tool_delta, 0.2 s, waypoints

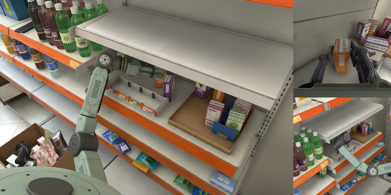R 32 564 822, 95 30 12, 13 0 -99, 45. Base. Camera 1417, -2 67 75, 100 4 0

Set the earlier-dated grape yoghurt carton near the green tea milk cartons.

R504500480 B500500500
